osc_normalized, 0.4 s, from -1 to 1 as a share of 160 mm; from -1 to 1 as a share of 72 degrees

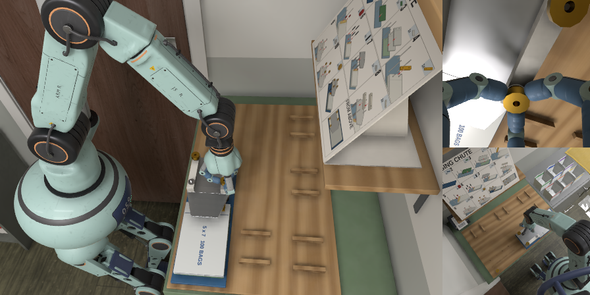R 379 0 98, 0 0 -100, 99 -12 0, 20, tips 0 -18 133, 16 8 132, -15 9 133. Base. Camera 482 -574 932, -12 64 -76, 99 11 -6

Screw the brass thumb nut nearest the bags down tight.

[0.002, 0.002, 0.003, 0.003, -0.005, -0.696, 0.93, 0.000, 0.000, 0.000, 0.000, 0.000, 0.000, 0.000, 0.000, 0.000, 0.000, 0.000, 0.000]
